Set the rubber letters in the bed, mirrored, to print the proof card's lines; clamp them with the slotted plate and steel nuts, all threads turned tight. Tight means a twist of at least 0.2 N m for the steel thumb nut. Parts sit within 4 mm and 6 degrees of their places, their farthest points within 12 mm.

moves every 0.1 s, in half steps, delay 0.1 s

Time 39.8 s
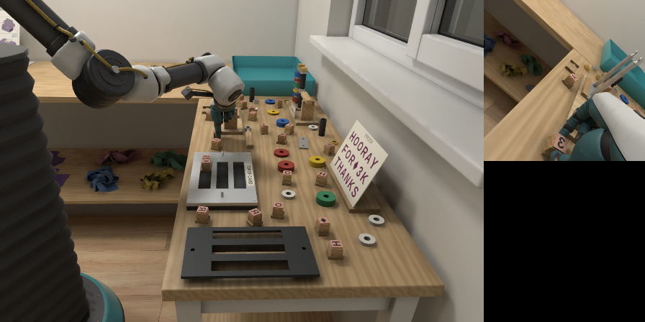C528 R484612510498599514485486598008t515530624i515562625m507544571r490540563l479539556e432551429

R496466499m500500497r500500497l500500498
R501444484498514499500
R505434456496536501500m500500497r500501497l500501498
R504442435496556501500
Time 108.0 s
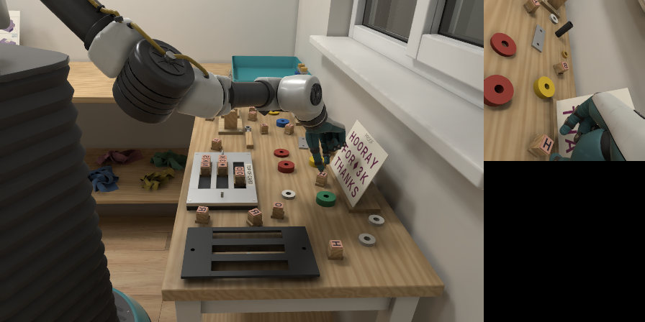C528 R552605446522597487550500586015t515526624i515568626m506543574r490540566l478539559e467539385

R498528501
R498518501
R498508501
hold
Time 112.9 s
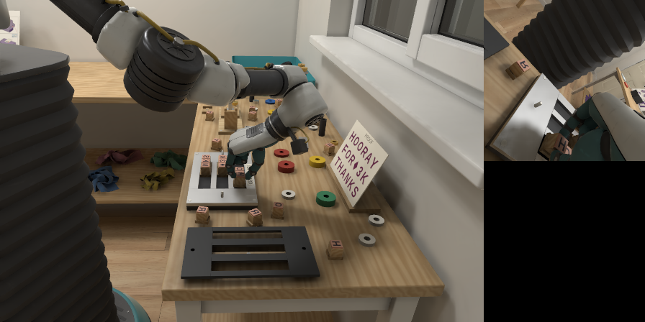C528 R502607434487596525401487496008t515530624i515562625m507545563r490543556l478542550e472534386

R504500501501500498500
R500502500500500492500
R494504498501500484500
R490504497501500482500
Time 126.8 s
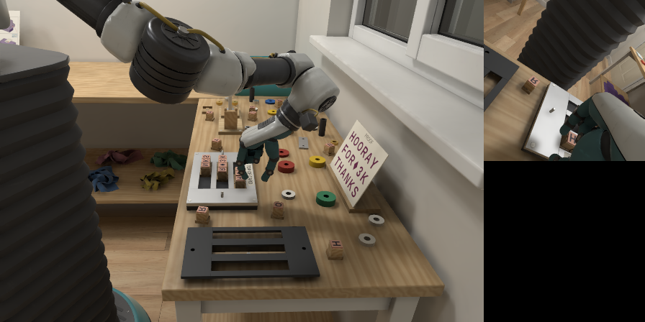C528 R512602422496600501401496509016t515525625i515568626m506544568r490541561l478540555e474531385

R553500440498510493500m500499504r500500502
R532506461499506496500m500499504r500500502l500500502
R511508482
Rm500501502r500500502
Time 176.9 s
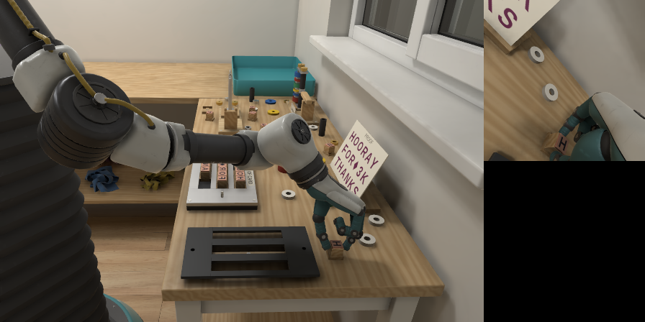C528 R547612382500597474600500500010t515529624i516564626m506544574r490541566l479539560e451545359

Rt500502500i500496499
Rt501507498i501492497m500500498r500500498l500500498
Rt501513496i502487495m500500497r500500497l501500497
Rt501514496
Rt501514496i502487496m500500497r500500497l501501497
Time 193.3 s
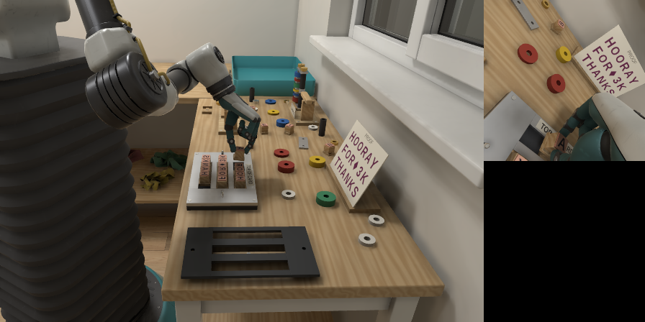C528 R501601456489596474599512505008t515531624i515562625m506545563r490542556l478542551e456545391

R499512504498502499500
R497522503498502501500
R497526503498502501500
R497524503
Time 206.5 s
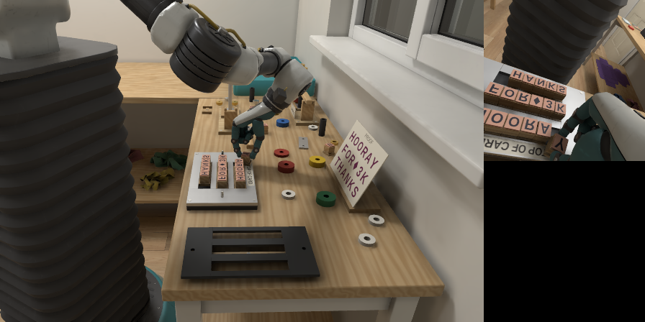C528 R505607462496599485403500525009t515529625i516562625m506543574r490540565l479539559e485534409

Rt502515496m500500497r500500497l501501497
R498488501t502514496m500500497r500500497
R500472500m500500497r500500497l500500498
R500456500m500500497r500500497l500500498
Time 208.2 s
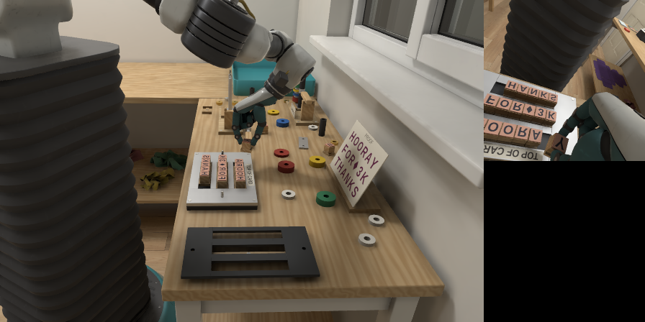C528 R506598463496599485403500525009t515530624i516562625m506546562r490543556l478541551e490523406

hold
R498496499
hold
hold
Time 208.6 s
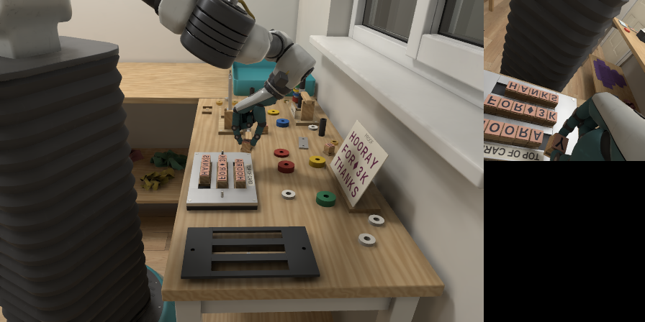C528 R506598462496599485403500525009t515530624i516562625m506546562r490543556l478541551e490523406

R485502502498482493500
R473508500498466485500
R466510503499458483500
R468508501499460483500
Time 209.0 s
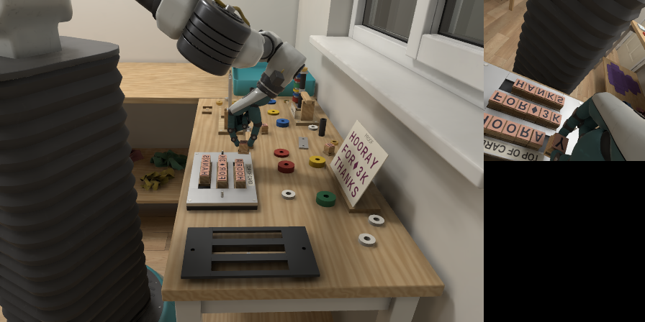C528 R503599462505599484401506511009t515530624i516562625m506546562r490543556l478541551e488526406

R480502503499474489500
hold
R499498502
hold
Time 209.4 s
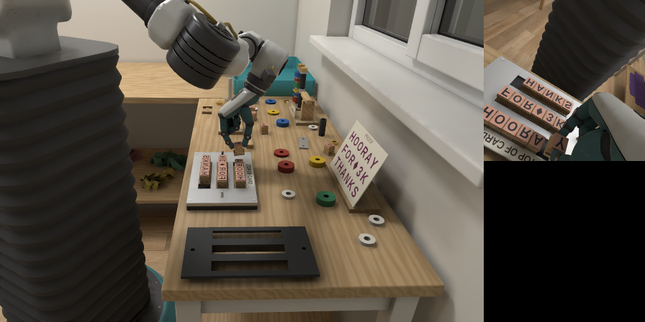C528 R500600463513598485401512495009t515530624i516562625m506546562r490543556l478541551e485532406

hold
hold
R498508499500504500500
R498520499500506500500
R499522496
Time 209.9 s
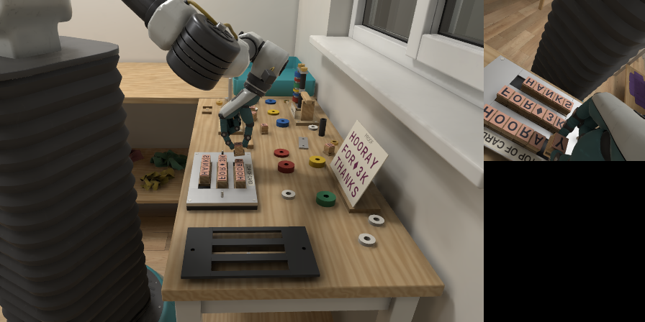C528 R500601462513598485401512496009t515530624i516562625m506546562r490543556l478541551e484532406

R499516496500502500500
R499514496
R498512499
R498508501
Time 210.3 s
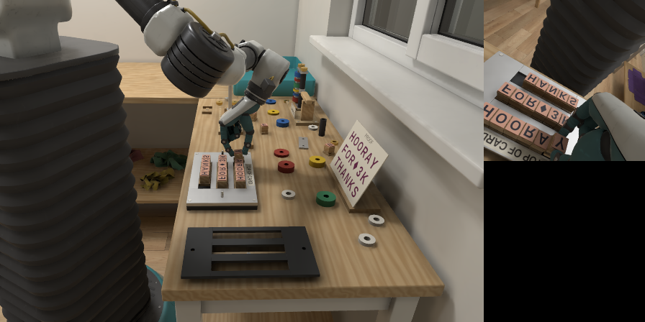C528 R500606461512598485401512498009t515530624i516562625m506546562r490543556l478541551e482536406

R498508501
R496504501
R494500500
R498500501498500506500t503513496
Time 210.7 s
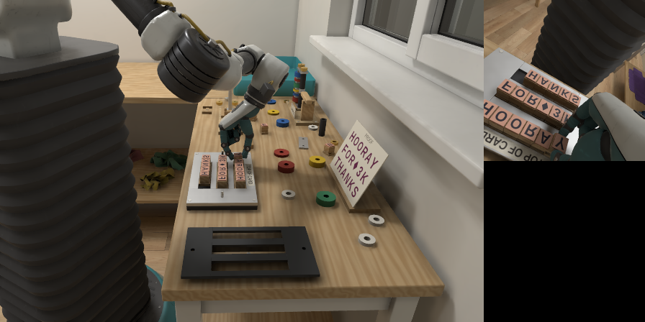C528 R500608461512598485401512498009t515530624i516562625m506546562r490543556l478541551e480538407

R504504501498500514500
R506506502499500518500
R506506502499500516500
hold
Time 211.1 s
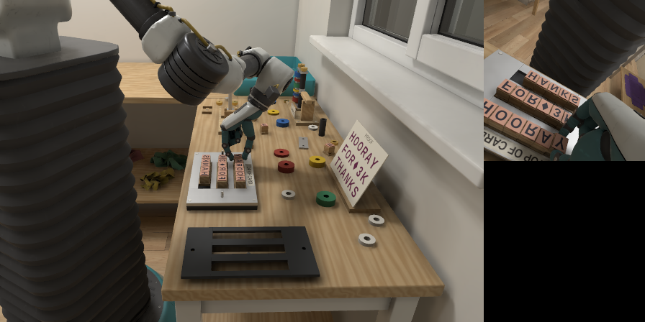C528 R500609462505599484400504498009t515530624i516562625m506546562r490543556l478541551e480541411

hold
R498496499500500500500
hold
hold
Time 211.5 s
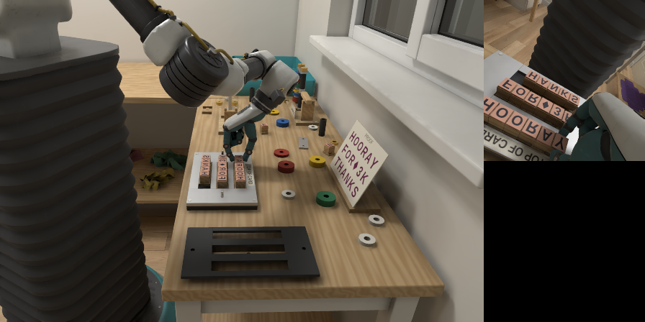C528 R500609462500599484400500498009t516530624i516562625m506546562r490543556l478541551e479542412

R499498502t501507498i501493498
Rt501500500i500499500
Rt500498500i500502500
Rt500496500i500504500
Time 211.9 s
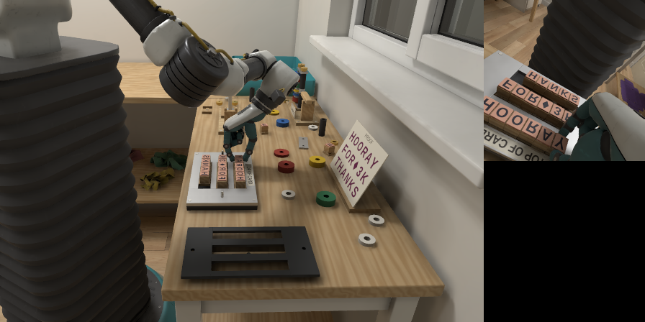C528 R500609462500599484400500498010t516529624i516562625m506546562r490543556l478541551e479542413

hold
Rt500498500
Rt499500500i500502500m500499505r500498504l500500503
Ri499502500m500499506r500499503l500499503
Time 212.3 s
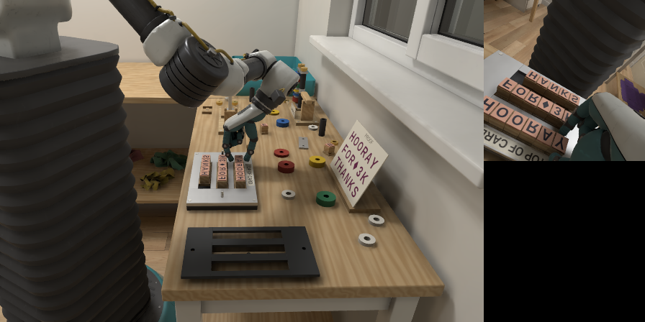C528 R500609462500599484400500498015t516526624i516566625m506546562r490543556l478541551e479542413

R498488501m500500506r500498507l501498506
R498470501m500501504
R515460513504506499500t500500501m500500502r500499504l500499504
R541462537511514499500m500500502r500499503l500500502
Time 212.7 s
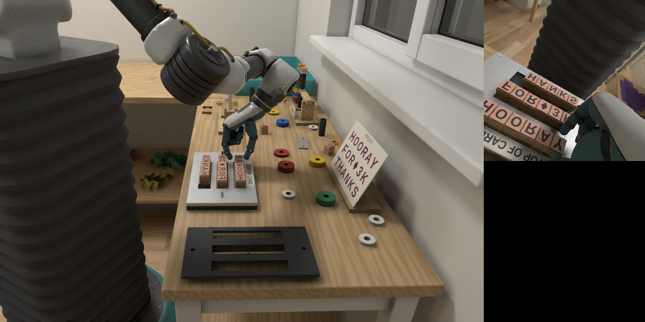C528 R500607462500599484400500498015t515526624i515568625m506545569r490541562l479539556e481540412

R560472565515520500500t500499500m500500502r500500502l500500502
R562484589519522499500m500500502r500500502
R553494603520524497500m500500502r500500501
R540498612520524495500
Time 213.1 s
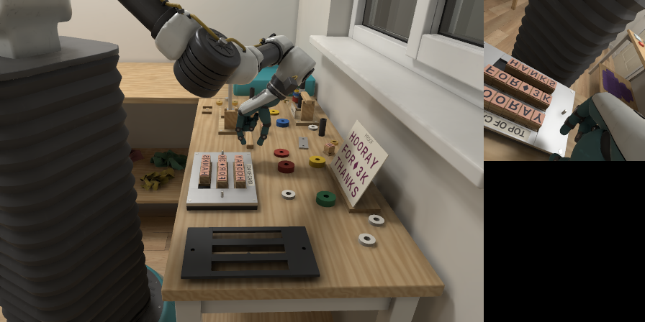C528 R511602474499600494401500511016t515526624i515568625m506545571r490541565l479539559e485540420

R527498616518522495500m500500502
R516498617516520494500
R507498619514518494500m500499501
R500498621514516494500m500499501
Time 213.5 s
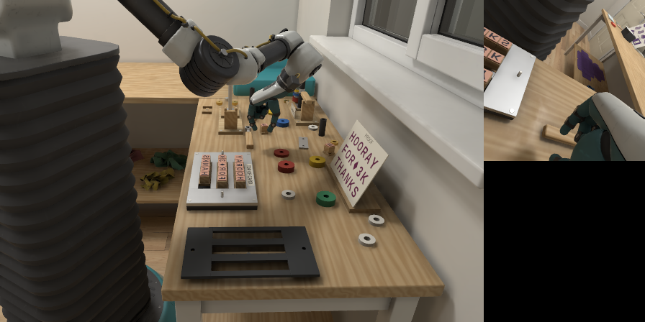C528 R517602497501600506404499526016t515525624i515568625m507544573r490540566l479539559e483546439

R494496621512516495500
R489496618512516495500
R484496618512516493500
R482498618510514493500
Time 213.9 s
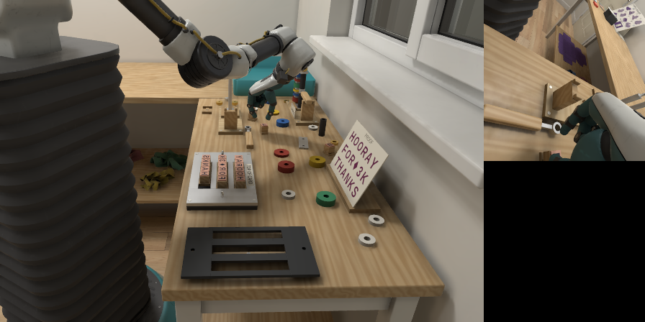C528 R517602523505599514407499537016t515525624i515568625m507543574r490540566l479539559e479548458

R479496615510512495500
R477496606510512495500
R480500584507510496500
R487506552505506497500
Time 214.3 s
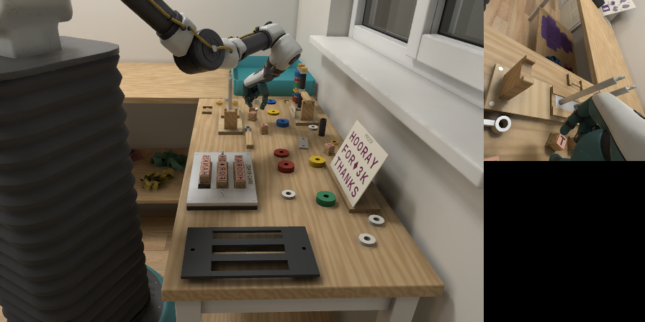C528 R513602546510597521411500546016t515525624i515568625m507543574r490540566l479539559e474545476

R493506525503502497500
hold
hold
hold
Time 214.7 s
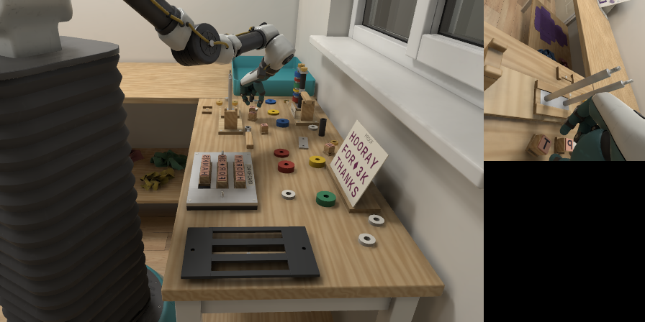C528 R512604554512597522412500548016t515525624i515568625m507543574r490540566l479539559e472543481

hold
R496508499
R495520496
R495530496
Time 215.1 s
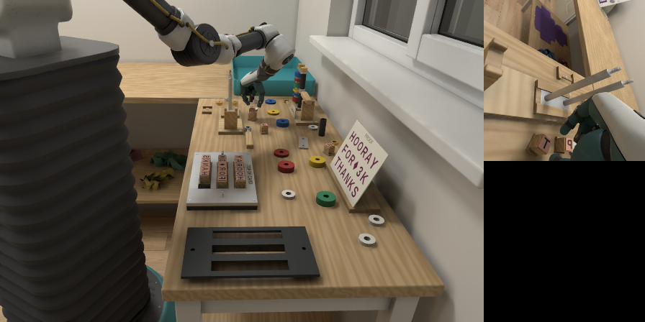C528 R512604554512597522412500548016t515525624i515568625m507543574r490540566l479539559e472543481

R495530496
R496524499
R496516499
R496506499
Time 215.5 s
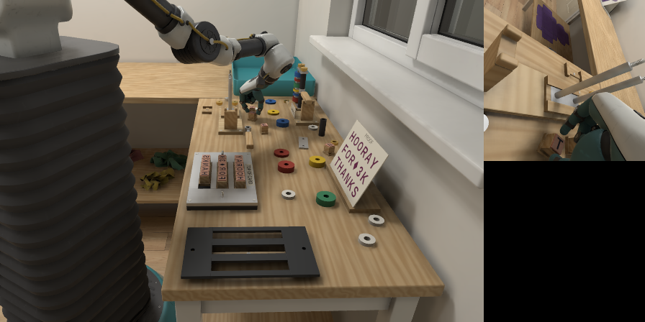C528 R512611553512597522412500548016t515525624i515568625m507543574r490540566l479539559e472542483

R496500499
hold
hold
hold
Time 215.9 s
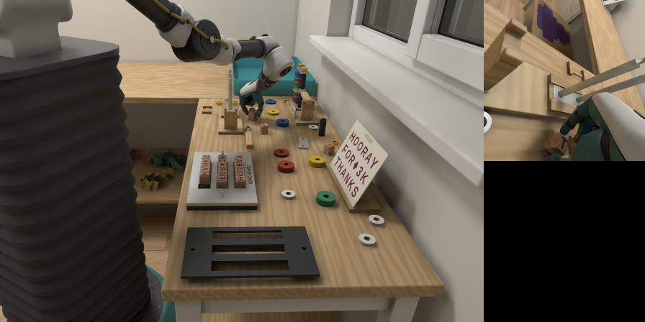C528 R512612553512597522412500548016t515525624i515568625m507543574r490540566l479539559e472541484

hold
hold
R496494499
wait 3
Rt500504500i500495500
hold
Ri500494500
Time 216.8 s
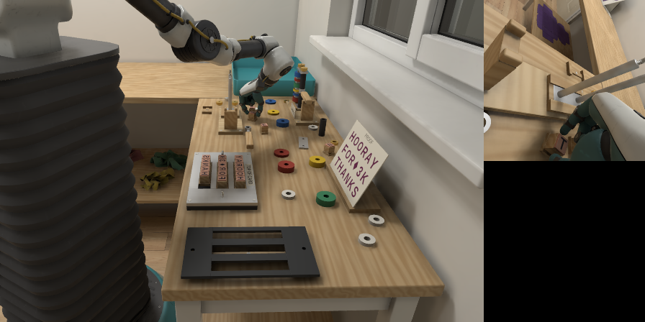C528 R511612553512597522412500548015t515526624i515568626m507543574r490540566l479539559e472541484

Rt500503500i500494500
Rt500499500i500498499
Rt501505499i501494498m500500499
Rt501511497i502490496m500500497r500500497l500500497
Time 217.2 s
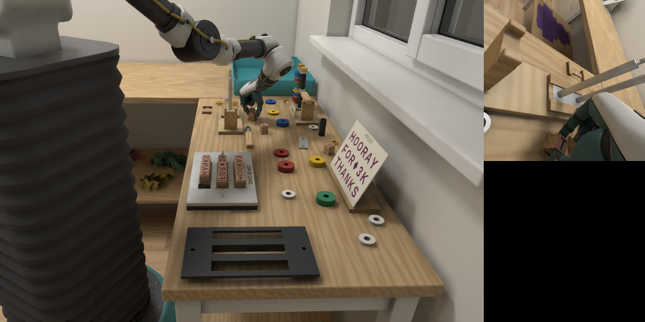C528 R511612554512597522412500548010t515528624i515563626m507543574r490540566l479539559e472541484

Rt501515496i502487496l501500497
Ri502488496m500500497r500500497
Rm500500497r500500497l501501498
R498484499i502488496m500500497l501501498
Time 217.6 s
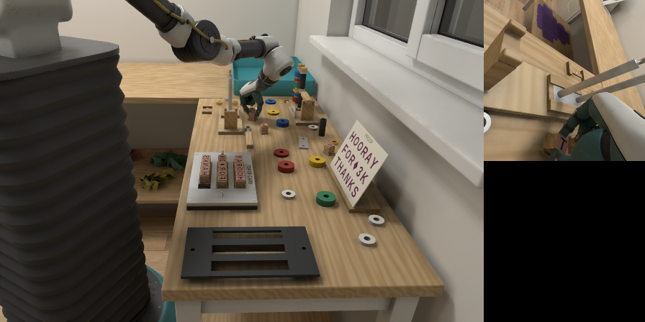C528 R511612553512597522412500548008t515529624i516561625m507544571r490540563l479539557e472541484

R497466497m500500497r500500497l500500498
R500454487502508501500m500500497r500500497l500500498
R505454470502522501500
R508456457502534501500t502514496m500500497r500501497l500501498
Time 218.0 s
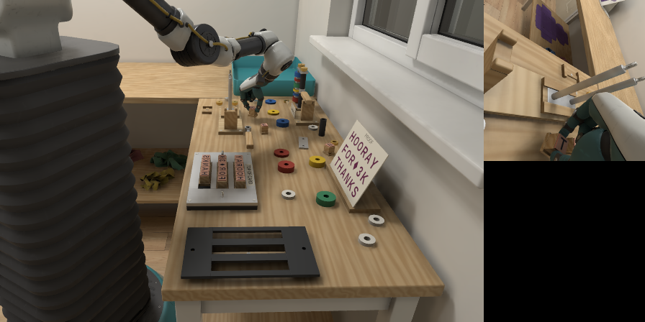C528 R512607553513597523413500550008t515529624i516561625m507544568r490540560l479540554e471544480

R509460446501544502500
R508472431501556502500m500500497l500501498
R508484417501566502500m500501498r499501499
R503490405503572503500
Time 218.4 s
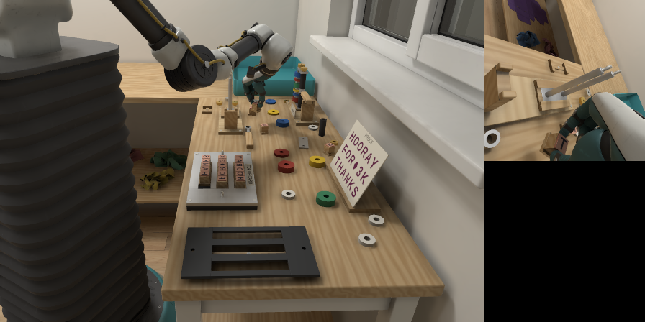C528 R514600542518597518432499573008t515530624i516561625m507544565r490541557l479541552e471554459

R498494393504578501500
R489496388504580501500r500502499l500501500
R483498389504578501500
R478498391504576499500
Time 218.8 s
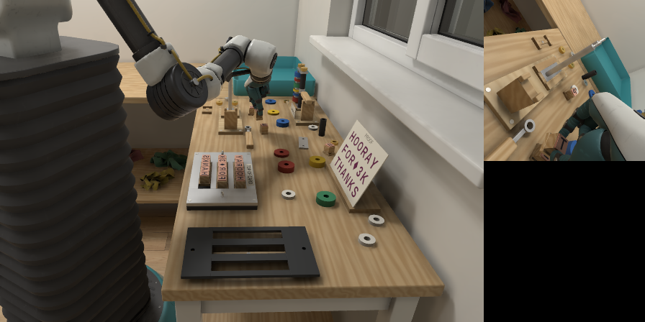C528 R515599521524597509479496598009t515530624i516561625m507545563r490542556l478541551e467557427

R473498392504574499500
R470498389502572499500
R465500386502572499500
R461500382501572496500
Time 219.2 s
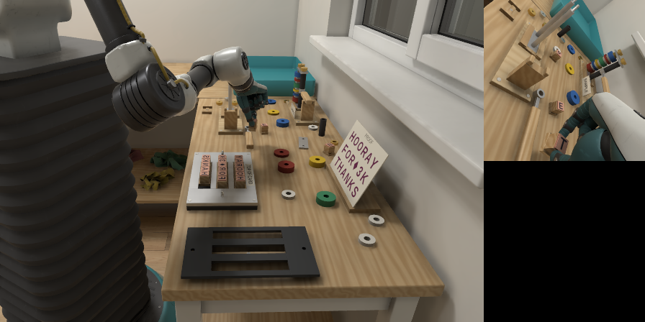C528 R510599498526597499530493595009t515530624i516561625m507545563r490543556l478542551e460551402

R458500381501570496500
R453500382501570496500
R449502381501568498500
R447502380499566498500
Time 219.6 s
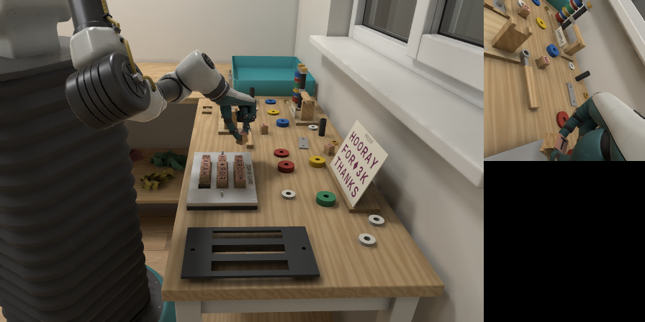C528 R501599473524597489571490570009t515530624i516561625m507545563r490543556l478542551e448543386

R446502384497562497500
R444502386497562497500
R444500392499556498500
R448500401499550498500
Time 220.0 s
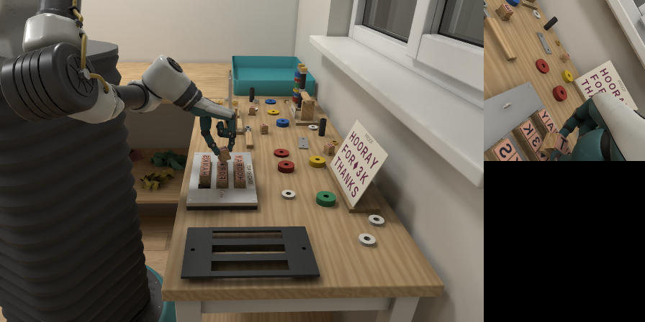C528 R490599449518596480594489533009t515530624i516561625m507545563r490543556l478542551e432537376

R459506426496538499500
R475510457496524499500
R487508482498512499500
hold
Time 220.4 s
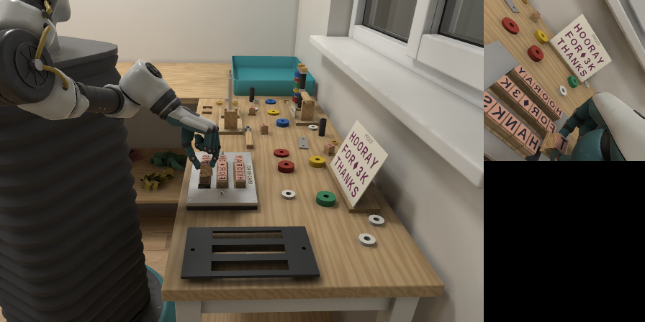C528 R481600433513596476599488507009t515530624i516561625m507545563r490543556l478542551e421532373

hold
R499498502
hold
R499502502
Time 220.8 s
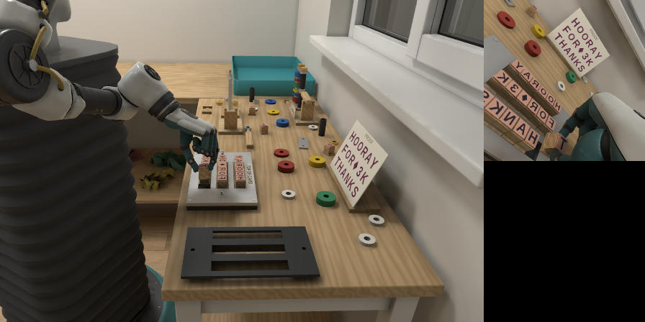C528 R481601432513596475599488505009t515530624i516561625m507545563r490543556l478542551e420532373

R499512504498502499500
R498520508498504499500
R497518510
R499516510
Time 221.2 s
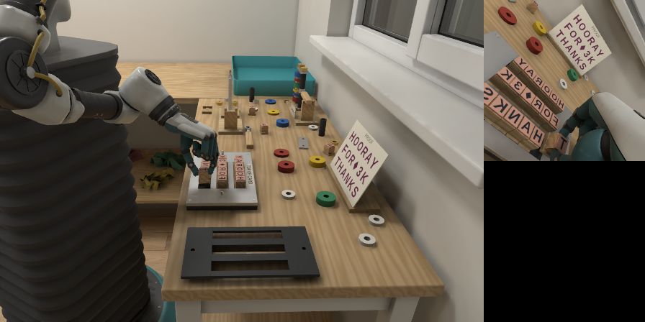C528 R481604432513596474599488503009t515530624i516561625m507545563r490543556l478542551e417535375

R500514506
R499512504
R499508502
R498506501
